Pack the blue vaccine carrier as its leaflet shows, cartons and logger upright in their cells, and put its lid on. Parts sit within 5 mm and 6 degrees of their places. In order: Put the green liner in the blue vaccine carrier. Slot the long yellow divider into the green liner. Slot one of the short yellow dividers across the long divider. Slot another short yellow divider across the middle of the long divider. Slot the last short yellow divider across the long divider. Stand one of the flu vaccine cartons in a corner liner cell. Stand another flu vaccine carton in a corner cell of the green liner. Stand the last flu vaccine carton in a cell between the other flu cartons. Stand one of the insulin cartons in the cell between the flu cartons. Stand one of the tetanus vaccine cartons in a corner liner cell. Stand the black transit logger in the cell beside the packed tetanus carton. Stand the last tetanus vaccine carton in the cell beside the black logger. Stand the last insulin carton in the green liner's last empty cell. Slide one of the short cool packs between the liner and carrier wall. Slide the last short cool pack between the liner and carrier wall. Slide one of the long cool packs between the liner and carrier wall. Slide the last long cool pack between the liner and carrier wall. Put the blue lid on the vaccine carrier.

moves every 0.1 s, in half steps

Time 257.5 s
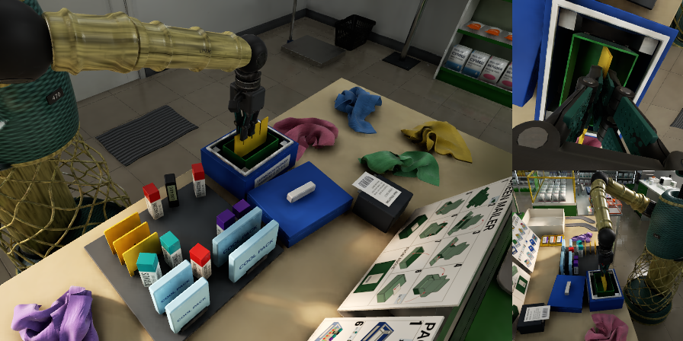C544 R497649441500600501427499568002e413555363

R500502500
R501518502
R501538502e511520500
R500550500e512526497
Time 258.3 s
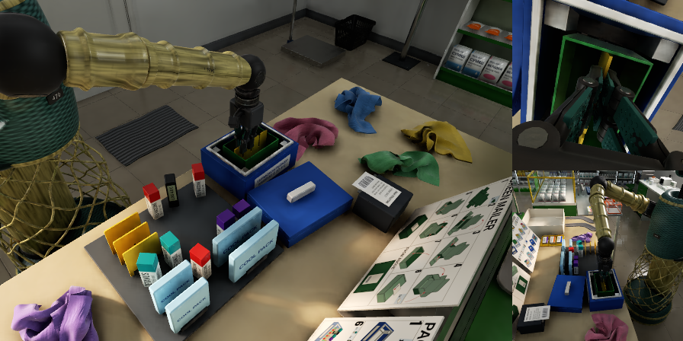C544 R497661441500600501427499568002e416561363

hold
R499500503
hold
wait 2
R500500500500500500510
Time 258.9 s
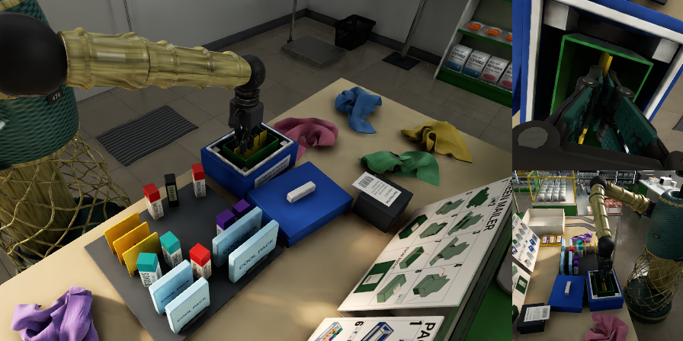C544 R497661441500600500427499568002e416561363

R500500500500500500507
hold
hold
R501488502
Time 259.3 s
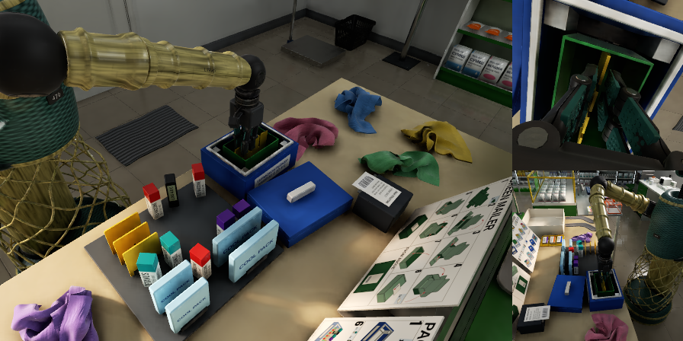C544 R497661441500600500427499568013e416561363

R501466502
R491446488e480476487
R476438467e464472465
R461452440e450472445
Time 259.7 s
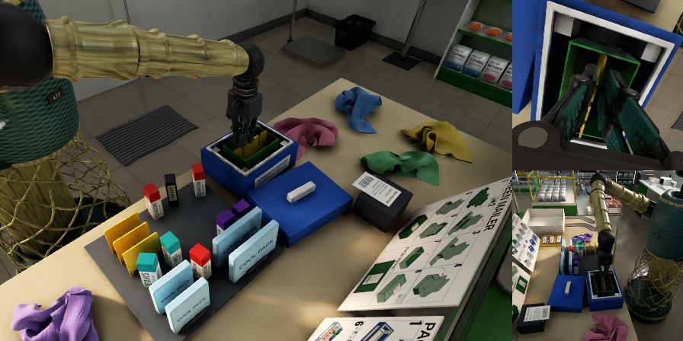C544 R495652438500600500427500568013e411556360

R449478421e442480431
R443496411e437490422
R440502408500502500500e432496422
R440500408e428498423
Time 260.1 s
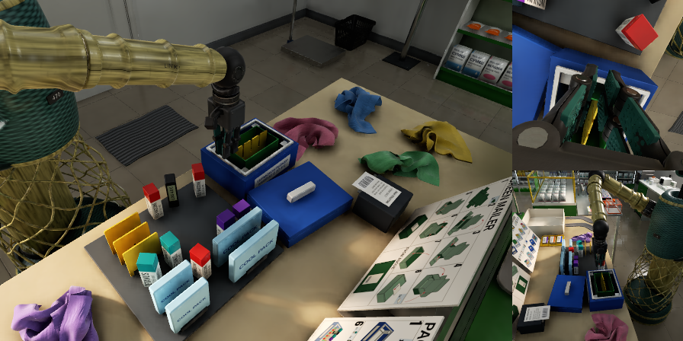C544 R483649420501600501427500569013e398553344

R440500408e427502426
R440500408499500503500e426504428
R440502408e423508432
R440502408e419510433
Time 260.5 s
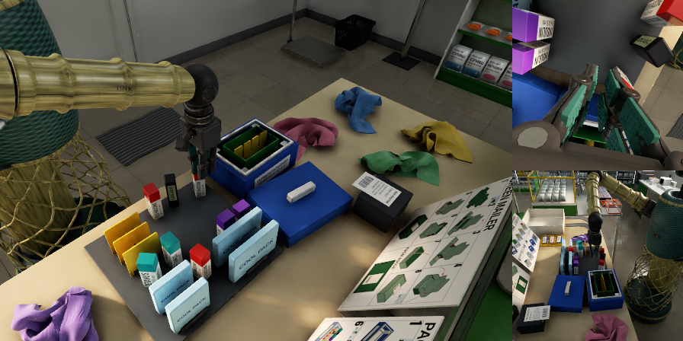C544 R470649400500600501428500569013e381554328

R440500408498502501500e416512436
R440500408e413516438
R440500408e410520441
R439502406e409524444
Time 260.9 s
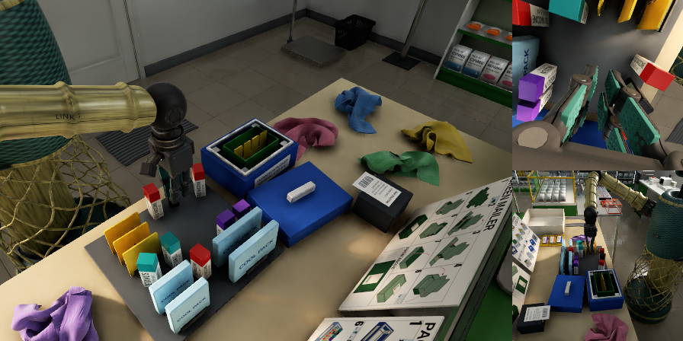C544 R457649380501600501428500570013e362558314

R440500408e408528448
R443502411499502503500e411532454
R447504420e418532462
R460510436e439528471
